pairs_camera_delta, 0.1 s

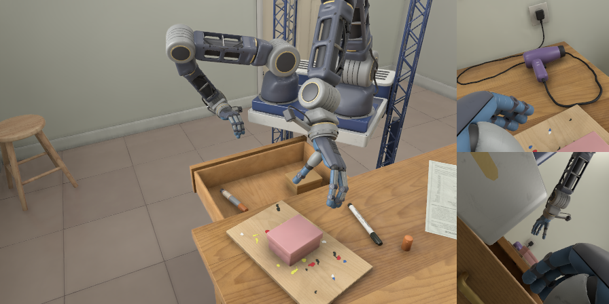R 43 -69 1325, 31 93 -18, 23 -26 -94, 33, tips 12 17 104, 17 62 105, 3 62 105, -11 62 102. L 182 82 750, -42 89 17, -58 -40 71, 81, tips 12 10 103, 18 -89 104, 3 -89 105, -11 -90 102. Camera 755, -6 -84 -53

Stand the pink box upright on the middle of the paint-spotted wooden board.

done
